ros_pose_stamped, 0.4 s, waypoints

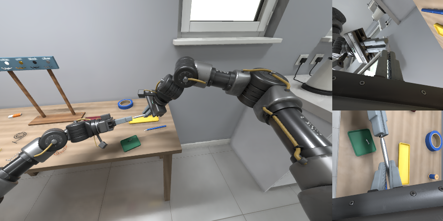R 610 16 163, 33 53 -79, 84 22 50, 9. L 596 93 153, 25 -97 1, 84 21 -51, 4. Camera 137 -13 517, 80 -12 -58, -15 -99 0
right_pose: {position: {x: 0.6095, y: 0.0161, z: 0.1630}, orientation: {x: -0.530, y: -0.782, z: -0.328, w: 0.013}}
right_gripper: {position: 0.0086}
left_pose: {position: {x: 0.5956, y: 0.0929, z: 0.1531}, orientation: {x: 0.271, y: 0.650, z: -0.568, w: 0.426}}
left_gripper: {position: 0.0040}

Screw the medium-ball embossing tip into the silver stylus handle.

right_pose: {position: {x: 0.6095, y: 0.0161, z: 0.1635}, orientation: {x: -0.530, y: -0.782, z: -0.328, w: 0.012}}
right_gripper: {position: 0.0000}
left_pose: {position: {x: 0.5955, y: 0.0932, z: 0.1532}, orientation: {x: 0.540, y: 0.450, z: -0.304, w: 0.643}}
left_gripper: {position: 0.0000}
